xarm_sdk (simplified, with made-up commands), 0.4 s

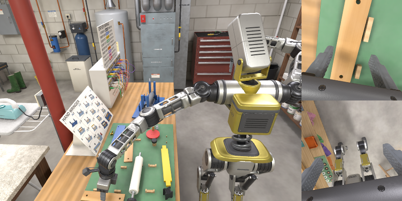R 395 -80 361, 0 0 -100, 0 -100 0, 110. L -322 666 57, 0 19 -98, 100 -2 0, 66. Base. Camera -823 382 833, 86 10 -50, 10 -99 -4
right.set_servo_cartesian([394.8, -80.4, 361.1, -179.9, 0.0, 0.0])
right.set_gripper_position(850)
left.set_servo_cartesian([-322.4, 666.3, 57.1, -180.0, -11.1, 89.0])
left.set_gripper_position(511)
base.move(0.0, 0.0, 0.0)

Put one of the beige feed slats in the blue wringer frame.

right.set_servo_cartesian([395.1, -80.1, 361.0, -180.0, 0.0, 0.0])
left.set_servo_cartesian([-330.6, 668.1, 55.3, -179.7, -11.9, 88.7])
left.set_gripper_position(515)
